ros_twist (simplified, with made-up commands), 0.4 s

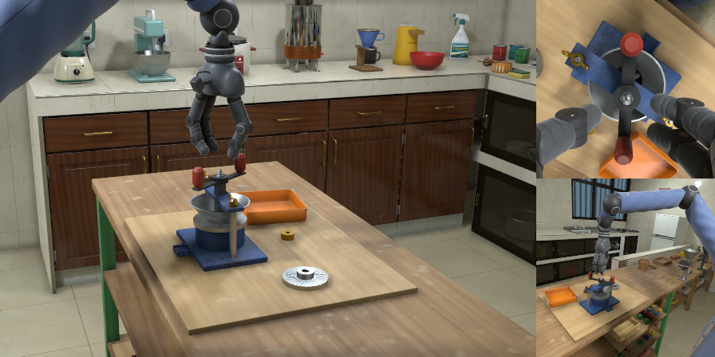R 716 -46 240, 1 0 -100, -47 88 0, 44, tips 0 -34 177, 15 32 178, -15 32 178. Base. Camera 207 -1338 616, 41 86 -30, 90 -43 2

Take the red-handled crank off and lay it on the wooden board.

twist: {linear: {x: -0.002, y: 0.000, z: -0.022}, angular: {x: 0.00, y: 0.00, z: -0.01}}
gripper: {position: 0.033}
thumb: {thumb_x: 0.000, thumb_y: 0.017, thumb_z: 0.000}
index: {index_x: 0.000, index_y: -0.014, index_z: 0.000}
middle: {middle_x: 0.000, middle_y: -0.013, middle_z: 0.000}
cmd_vel: {linear: {x: 0.000, y: 0.000}, angular: {z: 0.000}}
